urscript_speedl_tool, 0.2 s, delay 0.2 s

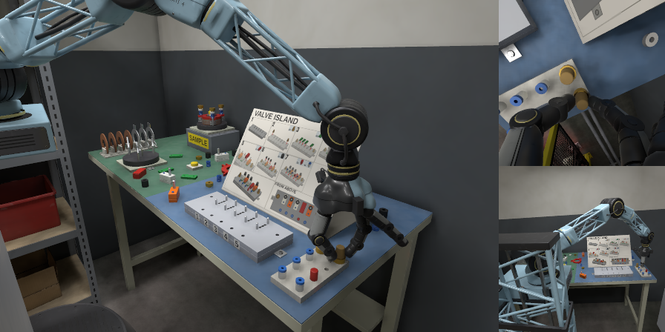R 197 398 556, 8 100 2, 97 -9 21, 17, tips 0 -22 176, 30 125 157, 0 19 179, -30 125 157. Base. Camera 443, 0 35 94, 100 0 0

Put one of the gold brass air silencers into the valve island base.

speedl(in_tool([-0.001, 0.006, -0.049, 0.00, 0.00, 0.00]), a=5)
rq_move(255)
set_thumb([0.000, 0.022, -0.016])
set_index([0.000, -0.018, 0.012])
set_middle([0.000, -0.033, -0.021])
set_ring([0.000, -0.018, 0.012])
set_base([0.000, 0.000, 0.00])
